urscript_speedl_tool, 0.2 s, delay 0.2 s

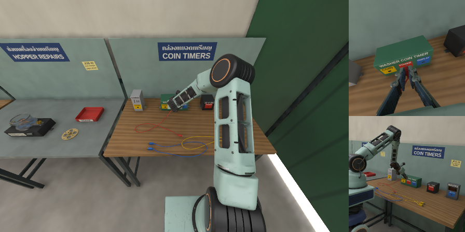R 6 584 719, 1 64 77, 100 -1 -1, 11. Base. Camera 707, 0 70 71, 100 0 0

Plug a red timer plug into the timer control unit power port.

speedl(in_tool([0.000, 0.000, 0.000, 0.00, 0.00, 0.00]), a=5)
rq_move(255)
set_base([0.000, 0.000, 0.00])
